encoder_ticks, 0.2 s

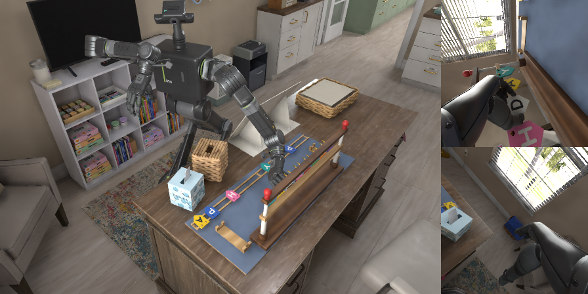R joints 120 7 -86 97 -99 94 -91, 430 76 1148, 0 0 -100, 100 0 0, 96, tips 15 -12 123, 21 106 124, 4 106 125, -13 107 122, -28 104 102. L joints 117 31 133 93 148 57 -24, 410 715 911, 25 79 -56, -96 30 -1, 27, tips 15 -17 124, 15 -74 125, 7 -45 64, -10 -43 57, -22 -42 52. Torso joints 280. Base. Camera 1325 866 1838, -70 -35 -62, -43 90 -1
3414,2126,1067,3147,920,3114,1013,96,15,-12,123,21,106,124,4,106,125,-13,107,122,-28,104,102,3380,2399,3557,3103,3728,2697,1771,27,15,-17,124,15,-74,125,7,-45,64,-10,-43,57,-22,-42,52,280,0,0,2048

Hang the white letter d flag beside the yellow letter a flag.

3414,2126,1067,3147,920,3114,1013,96,15,-12,123,21,106,124,4,106,125,-13,107,122,-28,104,102,3380,2400,3557,3103,3728,2697,1771,29,15,-16,124,15,-76,125,7,-45,65,-10,-43,57,-22,-41,52,280,0,0,2048
